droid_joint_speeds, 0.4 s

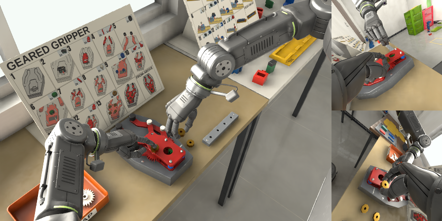R joints 109 52 -117 117 103 -39 -14, 454 -111 109, 0 -1 -100, 34 94 -1, 17, tips 13 25 104, 19 54 105, 6 54 104, -8 34 48, -18 34 44. L joints 79 22 -90 64 135 -71 -64, 514 2 64, -32 -16 -94, 14 97 -21, 0, tips 27 -65 79, 25 -95 101, 4 -33 54, -8 -31 50, -19 -31 46. Torso joints 605. Base. Camera 199 316 701, 40 -56 -72, -80 -59 1

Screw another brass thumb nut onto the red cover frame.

[-0.32, -0.45, 0.34, -0.43, 0.61, -0.49, -1.25, 0.97, 0.000, 0.000, 0.000, 0.000, 0.000, 0.000, 0.000, 0.000, 0.000, 0.000, 0.000, 0.000, 0.000, 0.000, 0.000, 0.00, 0.00, 0.00, 0.00, 0.00, 0.00, 0.00, 1.00, 0.000, 0.000, 0.000, -0.002, 0.007, 0.001, 0.000, 0.000, 0.000, 0.000, 0.000, 0.000, 0.000, 0.000, 0.000, -0.002, 0.000, 0.000, 0.000]
